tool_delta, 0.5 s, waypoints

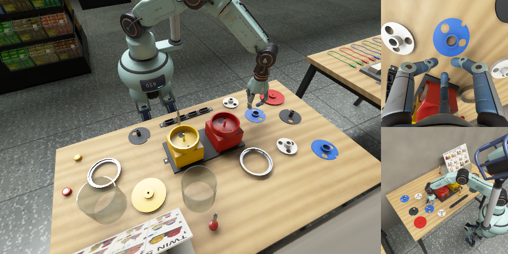R 285 620 675, 0 100 0, 37 0 -93, 31, tips 0 -23 146, 20 12 146, -20 12 147. Base. Camera 718, -2 76 65, 100 3 0

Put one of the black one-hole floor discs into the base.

R501500501500500500501t500500500i500500500m500501500 B545581501
